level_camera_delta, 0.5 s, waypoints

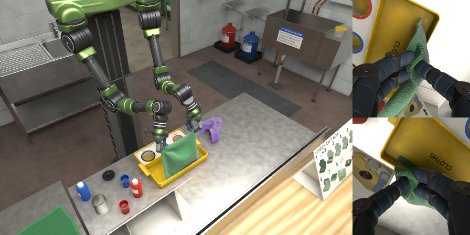R -107 974 878, 0 100 1, 23 -1 97, 1, tips 0 -9 146, 12 8 147, -12 10 147. L 70 958 1003, 0 100 0, 82 0 -57, 0, tips 0 12 145, 12 -3 147, -12 -5 146. Base. Camera 1216, -2 65 76, 100 3 0

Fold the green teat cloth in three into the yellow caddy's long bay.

R452563563500498500499t500518491i500487494m500487494 L450564566499498499500t500486494i500512494m500511494 B500500500
